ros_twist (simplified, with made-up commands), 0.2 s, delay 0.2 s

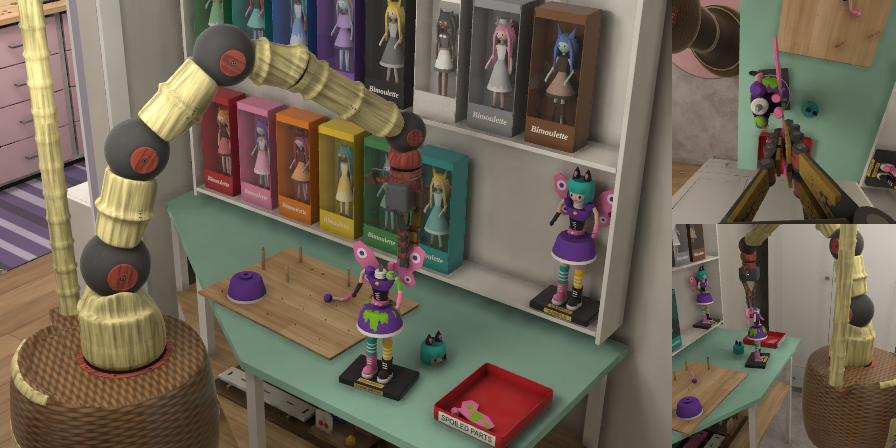R 630 -44 1080, 1 -4 -100, 83 55 -2, 2. Base. Camera -323 -1654 2064, 40 81 -44, 90 -44 -1

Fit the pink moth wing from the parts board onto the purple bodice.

twist: {linear: {x: -0.005, y: 0.002, z: -0.002}, angular: {x: 0.00, y: 0.00, z: 0.00}}
gripper: {position: 0.000}
cmd_vel: {linear: {x: 0.000, y: 0.000}, angular: {z: 0.00}}
